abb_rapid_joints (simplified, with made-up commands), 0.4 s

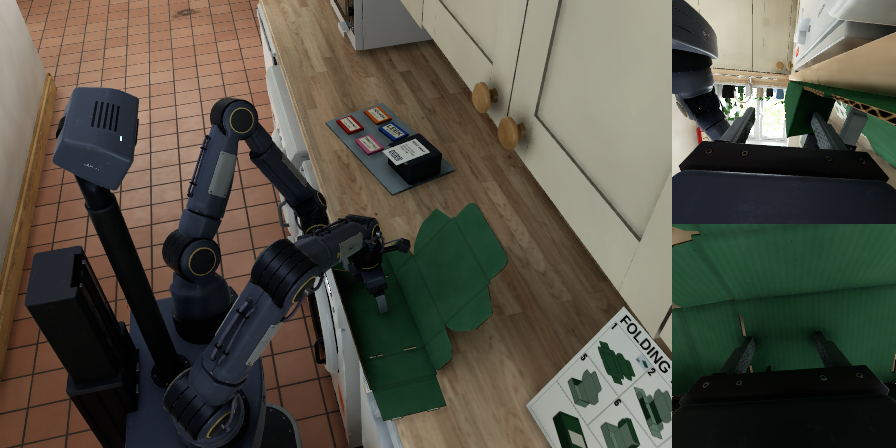R joints -34 45 3 87 -30 55 53, 482 53 16, 18 0 -98, 1 -100 0, 84. L joints 28 32 7 118 55 71 31, 376 107 47, 2 -98 -17, 100 2 1, 79. Torso joints 472. Base. Camera 233 -860 1164, 12 71 -69, 98 -21 -5
T_ROB_R: MoveAbsJ [-34.1,45.2,3.4,86.8,-30.4,55.3,53.3], v10, fine, tool0;
T_ROB_R: g_MoveTo 83.6;
T_ROB_L: MoveAbsJ [27.8,31.9,7.0,118.0,55.0,71.2,30.5], v10, fine, tool0;
T_ROB_L: g_MoveTo 79.1;
Set_torso [471.6];
Set_base [0.0,0.0,0.0];

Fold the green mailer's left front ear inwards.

T_ROB_R: MoveAbsJ [-34.0,45.7,3.4,87.3,-30.4,54.6,53.4], v10, fine, tool0;
T_ROB_L: MoveAbsJ [23.8,33.7,9.6,119.0,59.5,65.9,30.6], v100, fine, tool0;
T_ROB_L: g_MoveTo 43.1;
Set_base [0.1,-0.1,0.0];
